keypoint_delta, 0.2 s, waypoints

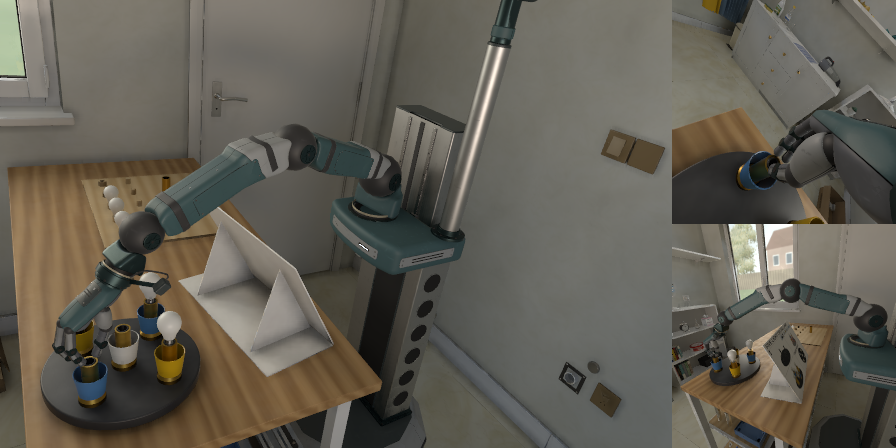R -348 662 694, 0 100 0, -70 0 -71, 13, tips 15 33 124, 21 60 125, 4 62 126. Base. Camera 796, 6 44 89, 99 -14 0

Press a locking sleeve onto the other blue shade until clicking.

R500499500503500502496500495t500494500i500506500m500505499 B500500500
